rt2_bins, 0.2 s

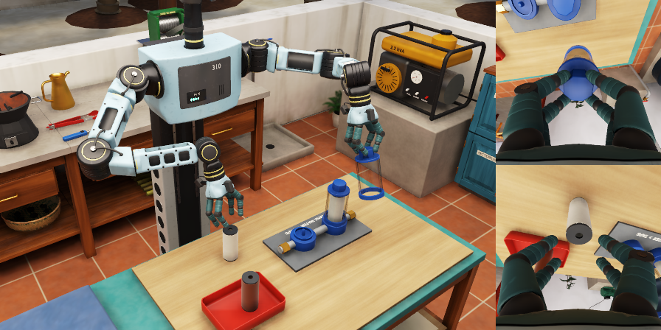R 430 -123 167, 32 10 -94, -30 95 0, 53, tips 18 -35 131, 19 34 131, -19 35 131, -19 -34 131. L 599 252 363, 33 1 -95, 14 99 6, 18, tips 19 17 130, 19 -18 130, -19 -17 130, -19 17 130. Base. Camera 1387 -754 1065, -69 50 -53, 58 81 1

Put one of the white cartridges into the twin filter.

0 129 129 120 128 128 130 133 128 128 128 128 128 128 128 128 128 128 128 128 128 128 128 128 128 128 247 128 128 128 128 128 128 128 128 128 128 128 128 128 128 128
